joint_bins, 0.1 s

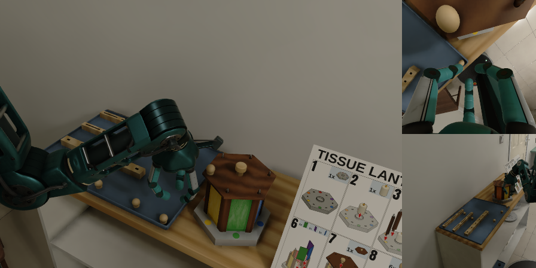R joints 81 8 115 38 -101 124, 202 -340 129, 0 -5 -100, -98 19 -1, 29, tips 0 -23 153, 20 11 152, -20 11 152. Torso joints 725. Base. Camera -337 -365 668, 82 -3 -57, 2 -100 8

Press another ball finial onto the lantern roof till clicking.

124 126 117 129 128 110 50 128 128 128 128 128 128 128 128 128 128 128 128 128
